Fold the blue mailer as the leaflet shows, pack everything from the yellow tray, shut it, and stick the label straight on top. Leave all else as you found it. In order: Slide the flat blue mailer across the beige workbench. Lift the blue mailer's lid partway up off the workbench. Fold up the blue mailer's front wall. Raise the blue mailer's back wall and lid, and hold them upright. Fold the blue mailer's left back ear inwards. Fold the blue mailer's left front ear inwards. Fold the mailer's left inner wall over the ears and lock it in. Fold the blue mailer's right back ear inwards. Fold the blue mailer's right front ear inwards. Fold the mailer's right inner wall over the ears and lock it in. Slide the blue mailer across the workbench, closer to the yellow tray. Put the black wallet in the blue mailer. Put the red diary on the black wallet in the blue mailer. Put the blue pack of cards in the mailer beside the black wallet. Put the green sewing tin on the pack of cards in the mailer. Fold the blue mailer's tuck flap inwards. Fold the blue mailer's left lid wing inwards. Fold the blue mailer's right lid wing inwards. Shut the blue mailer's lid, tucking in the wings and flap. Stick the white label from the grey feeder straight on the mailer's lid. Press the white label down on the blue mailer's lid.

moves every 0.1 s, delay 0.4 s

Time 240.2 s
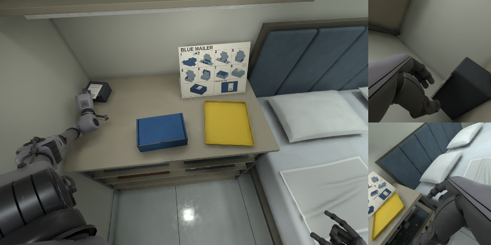C558 R612654248442541570581517557057t515497624i525595626m505543574r489540566l473537560e556642150 L361676406453553570504581442035t515478624i523428625m505429625r489460566l473462560e386621296 E549557

Lt500499500i500502500m500502500
Lt500496500i500505500m500505500
hold
Lt500496500i500505500m500505500
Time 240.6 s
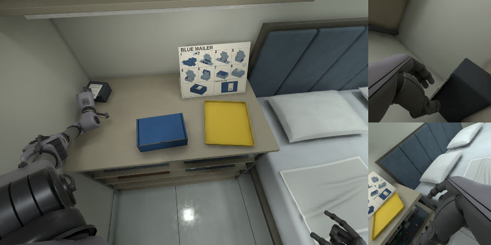C558 R612654248442541570581517557057t515497624i525595626m505543574r489540566l473537560e556642150 L361676409453553570504581441035t515478624i523428625m505429625r489460566l473462560e389622298 E549557

Lt500496500i500505500m500505500
Li500505500m500505500
Lt500496500i499505500m500505500
Lt500496500i499505500m500505500
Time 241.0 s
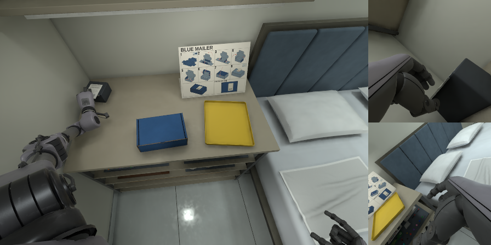C558 R612654248442541570581517557057t515497624i525595626m505543574r489540566l473537560e556642150 L361676409453553570504581442027t515475624i522433625m505433625r489460566l473462560e389622298 E549557

Lt500496500i499505500m500505500
Lt500496500i499506500m500505500
Lt500496500i499506500m500505500
Lt500496500i499506500m500505500
